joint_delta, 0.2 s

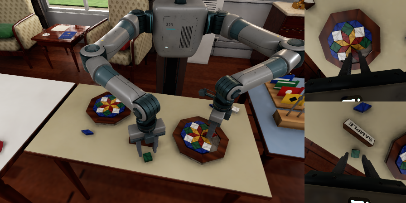R joints 88 24 -93 71 -91 86 29, 733 -165 58, 0 0 -100, -30 95 0, 51. L joints 92 28 -99 94 -89 82 -53, 636 122 62, 0 0 -100, -87 49 0, 23. Torso joints 644. Base. Camera 1112 -145 695, -73 0 -68, -1 100 1

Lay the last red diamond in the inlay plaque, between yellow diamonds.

R489499497497493490499500 L492499497499493493500477 B500500500
